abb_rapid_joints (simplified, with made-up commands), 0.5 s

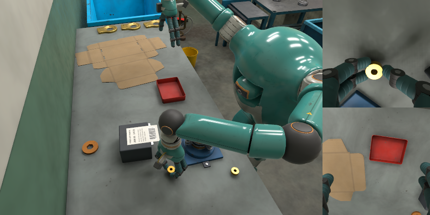R joints 150 87 -85 107 126 -109 -33, 400 -258 272, 0 0 -100, 0 100 0, 126, tips 0 -75 146, 12 74 147, -12 74 147. L joints 120 59 -89 82 -77 82 -11, 591 182 25, 1 1 -100, 51 -86 0, 16, tips 0 16 144, 12 -16 146, -12 -19 146. Torso joints 386. Base. Camera 772 549 715, -27 -66 -70, -92 40 -1
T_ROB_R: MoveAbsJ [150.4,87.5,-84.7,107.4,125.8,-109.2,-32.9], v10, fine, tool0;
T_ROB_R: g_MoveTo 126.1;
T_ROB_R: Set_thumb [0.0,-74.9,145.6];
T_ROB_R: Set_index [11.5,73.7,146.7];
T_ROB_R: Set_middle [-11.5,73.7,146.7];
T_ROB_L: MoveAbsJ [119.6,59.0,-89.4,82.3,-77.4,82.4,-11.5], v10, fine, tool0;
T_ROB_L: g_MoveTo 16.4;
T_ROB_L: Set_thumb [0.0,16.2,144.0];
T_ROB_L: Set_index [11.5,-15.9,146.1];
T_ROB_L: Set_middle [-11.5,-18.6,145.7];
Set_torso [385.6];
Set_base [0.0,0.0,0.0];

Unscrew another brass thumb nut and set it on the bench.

T_ROB_L: MoveAbsJ [119.0,58.8,-89.5,82.3,-77.7,81.8,-11.4], v20, fine, tool0;
T_ROB_L: g_MoveTo 22.3;
T_ROB_L: Set_thumb [0.0,19.9,144.6];
T_ROB_L: Set_index [11.5,-19.8,146.3];
T_ROB_L: Set_middle [-11.5,-22.3,145.8];
Set_base [-0.1,-0.1,0.0];
